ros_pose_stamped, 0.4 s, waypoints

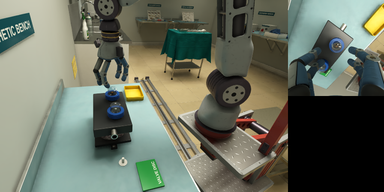R 692 -212 219, -1 -1 -100, -91 -41 1, 70, tips 18 -46 147, 18 40 146, -18 40 146, -18 -40 146. Base. Camera 851 347 490, -41 -76 -51, -89 45 6
pose: {position: {x: 0.6919, y: -0.2122, z: 0.2194}, orientation: {x: 0.841, y: -0.542, z: 0.000, w: 0.005}}
gripper: {position: 0.0700}
thumb: {thumb_x: 0.0184, thumb_y: -0.0459, thumb_z: 0.1470}
index: {index_x: 0.0184, index_y: 0.0401, index_z: 0.1465}
middle: {middle_x: -0.0184, middle_y: 0.0401, middle_z: 0.1465}
ring: {ring_x: -0.0184, ring_y: -0.0402, ring_z: 0.1465}
base: {forward: 0.0000, left: 0.0000, turn_left: 0.000}

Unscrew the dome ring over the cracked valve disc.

pose: {position: {x: 0.6917, y: -0.2134, z: 0.2147}, orientation: {x: 0.841, y: -0.541, z: 0.001, w: 0.005}}
gripper: {position: 0.0688}
thumb: {thumb_x: 0.0184, thumb_y: -0.0413, thumb_z: 0.1463}
index: {index_x: 0.0184, index_y: 0.0410, index_z: 0.1469}
middle: {middle_x: -0.0184, middle_y: 0.0410, middle_z: 0.1469}
ring: {ring_x: -0.0184, ring_y: -0.0407, ring_z: 0.1467}
base: {forward: 0.0000, left: -0.0001, turn_left: 0.000}
